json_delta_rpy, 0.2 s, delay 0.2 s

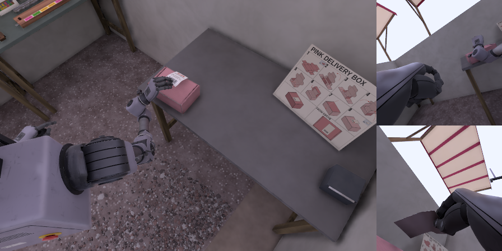R 523 -438 968, 15 -98 -14, 4 -14 99, 0, tips 15 41 124, 21 51 125, 5 53 125, -11 47 120, -28 49 109. L 421 176 913, 31 -47 -83, -71 47 -53, 0, tips 33 -78 95, 26 -110 121, 5 -40 64, -11 -37 59, -27 -36 55. Base. Camera -189 -409 1810, 47 -6 -88, -25 -97 -6

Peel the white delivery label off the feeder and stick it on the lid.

{}
